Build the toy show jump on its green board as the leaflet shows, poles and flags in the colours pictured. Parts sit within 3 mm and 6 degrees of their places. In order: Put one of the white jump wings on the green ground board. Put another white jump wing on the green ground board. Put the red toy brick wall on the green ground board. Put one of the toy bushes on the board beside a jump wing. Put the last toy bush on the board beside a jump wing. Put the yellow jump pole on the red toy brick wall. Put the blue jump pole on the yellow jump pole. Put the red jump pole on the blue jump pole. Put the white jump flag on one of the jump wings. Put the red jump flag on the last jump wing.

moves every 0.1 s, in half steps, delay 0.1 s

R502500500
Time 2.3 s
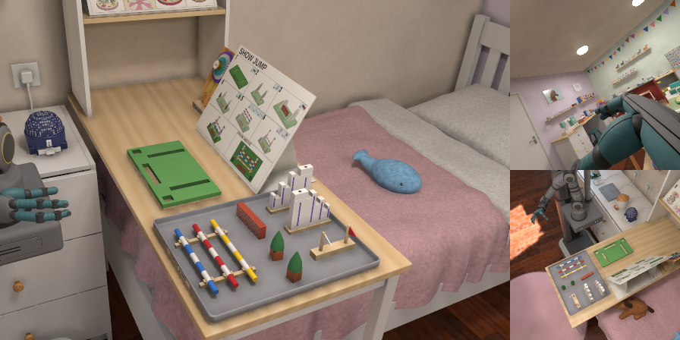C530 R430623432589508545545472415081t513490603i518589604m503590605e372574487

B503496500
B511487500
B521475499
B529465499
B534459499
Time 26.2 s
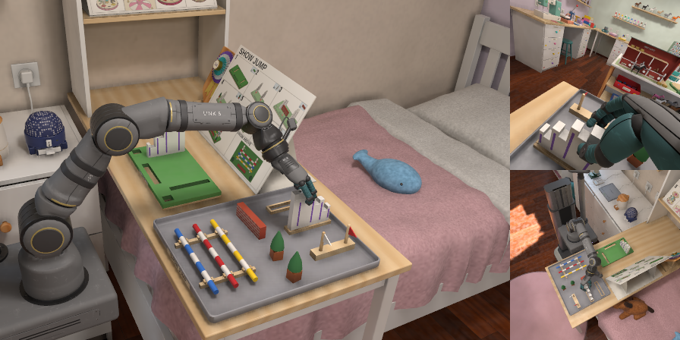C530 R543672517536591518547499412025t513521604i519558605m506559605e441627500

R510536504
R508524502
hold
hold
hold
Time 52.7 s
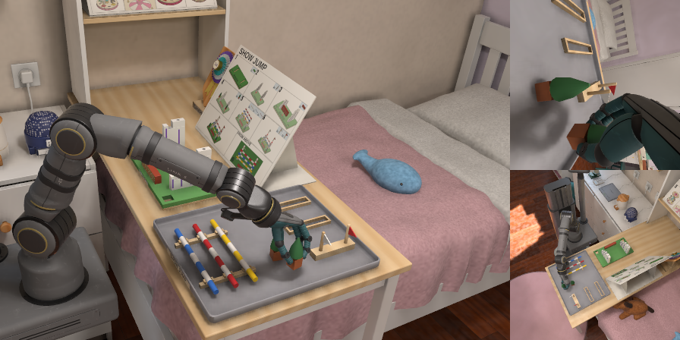C530 R535676475529588463578501562019t513522604i520553605m506554605e428618483

R466416594473512527500
R453424604475514525500
R441434611477514523500
R431444613479512521500
R425452616483510519500
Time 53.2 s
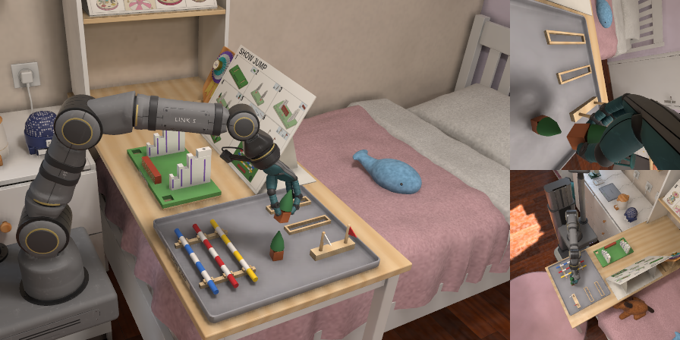C530 R526660494510584446580525554019t513522604i520553605m506554605e426617491

R419458616485510517500
R415464616489510515500
R411468616491508512500
R409472612492508510500
R407474613496506508500
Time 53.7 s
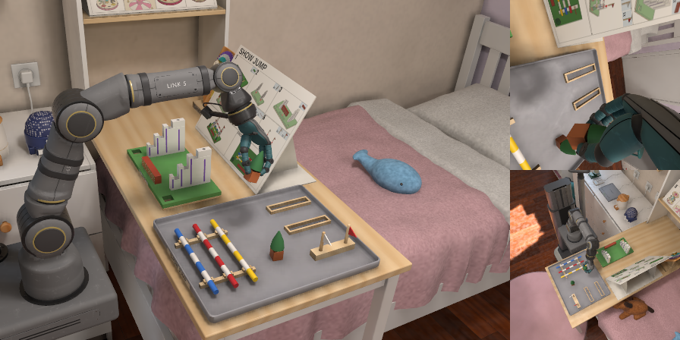C530 R508652517498579438581538546019t513522604i520553605m506554605e423617496

R405478611498508506500
R403482609
R401486609502506502500
R401488607504506500500
R399492607506506498500
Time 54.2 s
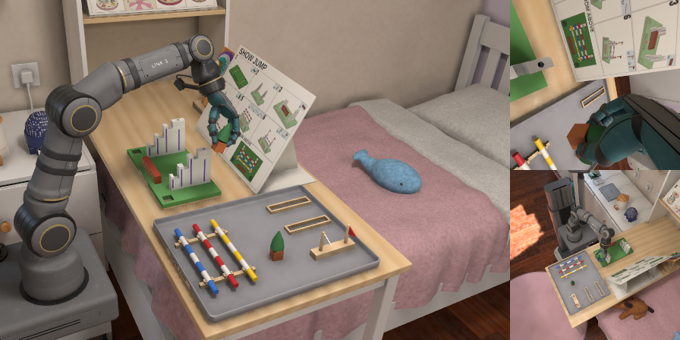C530 R488647539494578438582540542019t513522604i520553605m506554605e420617501

R399496605508504498500
R397500603510504496500
R395506601512504493500
R395512599514504491500
R395520599516504491500
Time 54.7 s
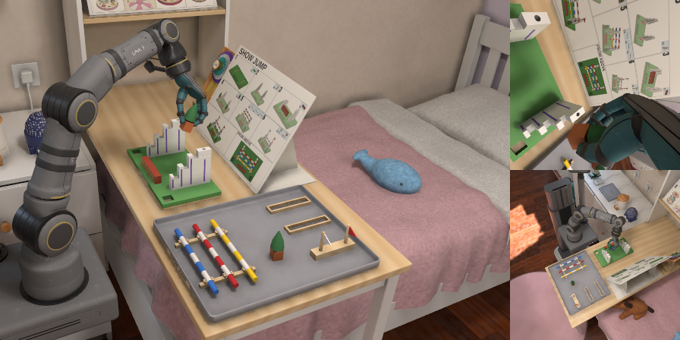C530 R467647561495582443584534541019t513522604i520553605m506554605e416618506

R395528597518502489500
R396538595519502487500
R398550591519502487500
R404566585519500487500
R412582576519500487500
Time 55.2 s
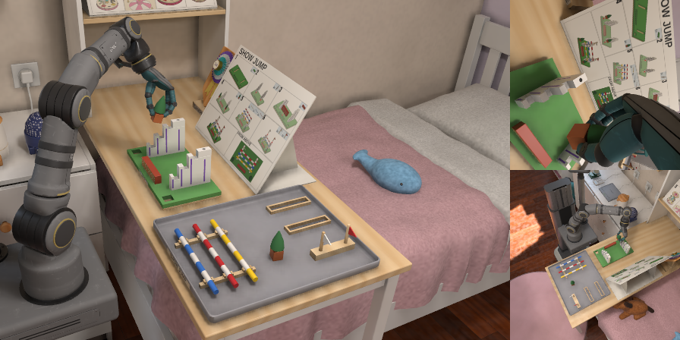C530 R445654580501588453588522543019t513522604i520553605m506554605e412620513

R425596562519500487500
R442604547518500489500
R461600530514500491500
R477590517512500493500
R488574509
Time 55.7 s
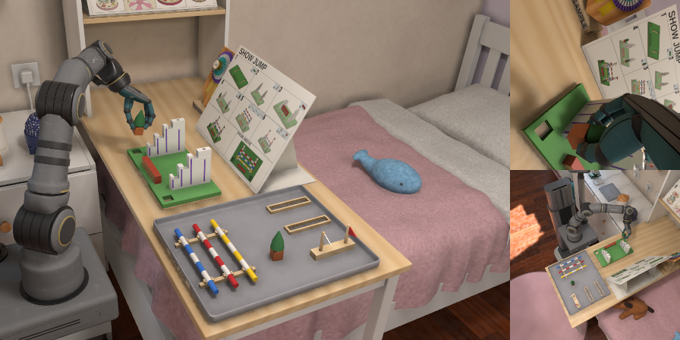C530 R432673592509593463589509545019t513522604i520553605m506554605e409621516

R496556502506500498500
R500536500
hold
hold
hold
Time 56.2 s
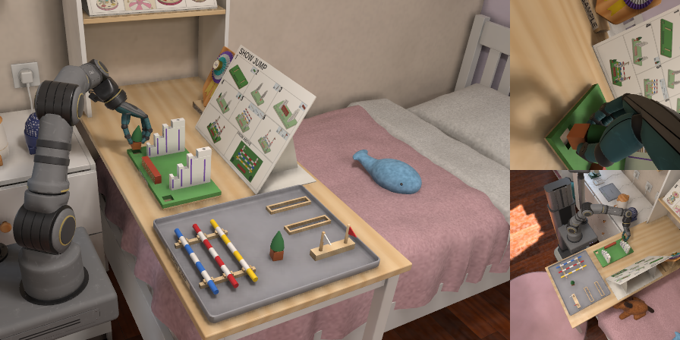C530 R431682592510594466589506545019t513522604i520553605m506554605e408621516

hold
R504502500
R504504498500498502500
R506508498498498502500
R506508498
R504510498
R504510498
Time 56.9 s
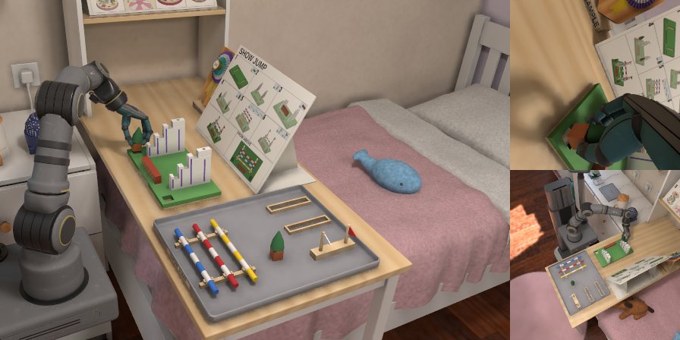C530 R431683592510593466589507546019t513522604i520553605m506554605e409621516

R504512498
R506510498498498496500
R506510498498498490500
R502508498495498482500t502514496m499493497
R498508500493498476500
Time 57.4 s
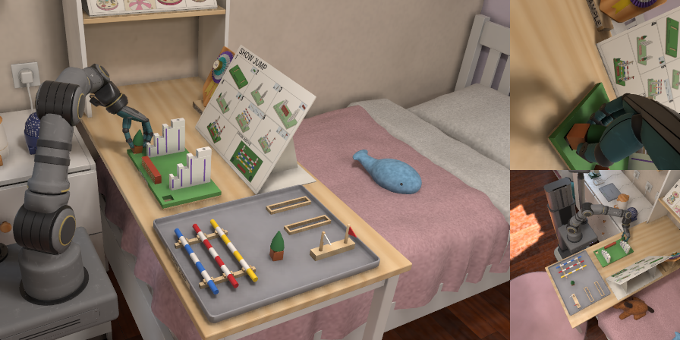C530 R432685592513593465588505546019t513521604i520553605m506554605e408622517

R496508502491498474500
R494510502493500476500
R496514502495500484500i500495499
R500516500
R502514500
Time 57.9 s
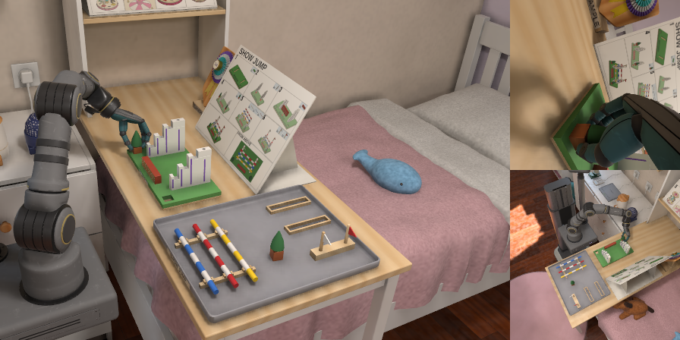C530 R431686592527588461588494547019t513521604i520553605m505553605e406624520

hold
hold
R502502500
hold
hold
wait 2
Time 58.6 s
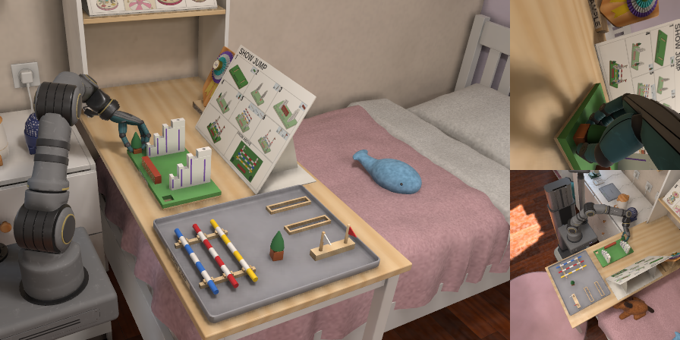C530 R431687592528588461588493547019t514521604i520553605m505553605e406624521

hold
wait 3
Rt501508498i499496499m500496499
Rt500501500i500499500m500499500
Rt500499500i500501500m500501500
Rt500499500i500502500m500502500
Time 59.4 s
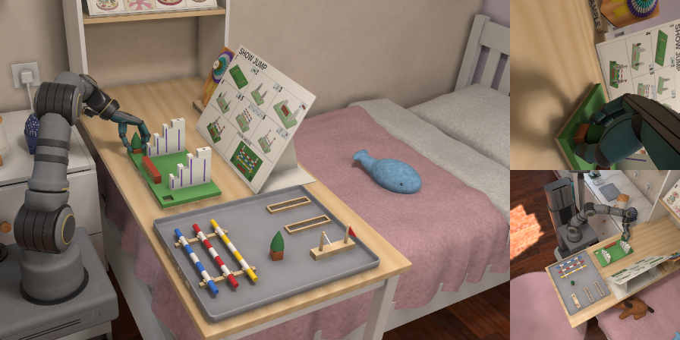C530 R431687592527588461588493547021t513519604i520553605m506554605e406624521

Rt500499500i500503500m500502500
Rt500498500i500504500m500503500
R504500498t500493500i500511500m500508500
Rt500491500i500516500m500511500
Rt500494500i500515500
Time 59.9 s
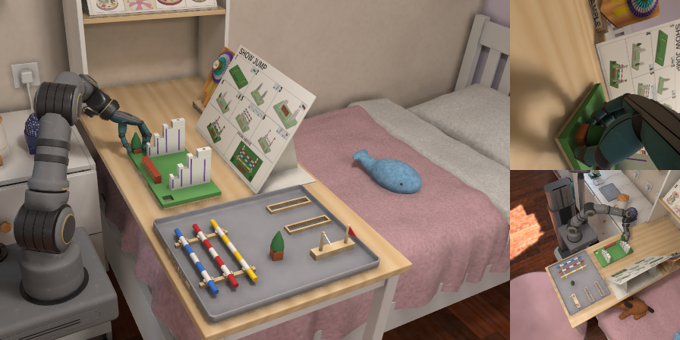C530 R431687592527588461588494547036t513514604i520564605m506562605e406624521

Ri500505500m500506500
Ri500499500
hold
R502498500
R500490502
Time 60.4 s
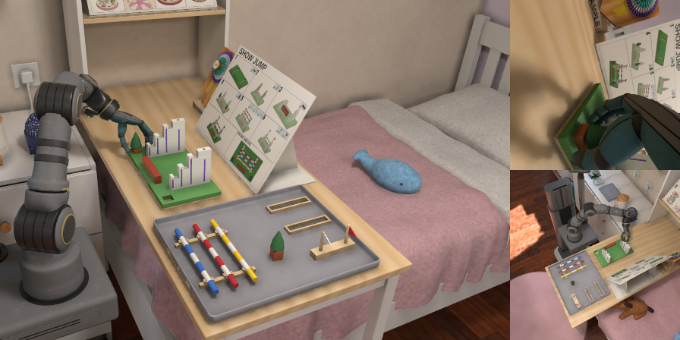C530 R431687592527588461588494547044t513511604i520568605m506568605e406624521

R498474504498498502500
R498452504490492510500
R502432498485486519500
R509422484479480527500
R517420469477476531500
